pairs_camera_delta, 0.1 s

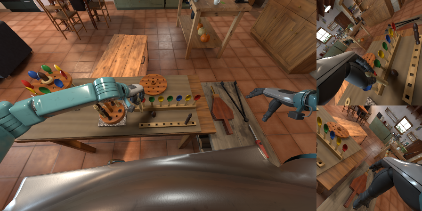R 432 6 485, 0 52 85, -13 -85 52, 96, tips 15 -12 123, 21 106 124, 4 106 125. L -97 -23 567, 2 51 86, -49 76 -43, 11, tips 15 -33 124, 21 -59 125, 4 -59 125. Base. Camera 683, 0 -52 -85

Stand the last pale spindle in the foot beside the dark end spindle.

R: position x=+0 y=+0 z=+0 rotation rx=+0.0 ry=+0.1 rz=+0.0 | L: position x=-57 y=+5 z=-2 rotation rx=+0.0 ry=-1.3 rz=-2.1 grip=-11 thumb thumb_x=+1 thumb_y=-14 thumb_z=-5 index index_x=-1 index_y=+9 index_z=-3 middle middle_x=+1 middle_y=+5 middle_z=-2
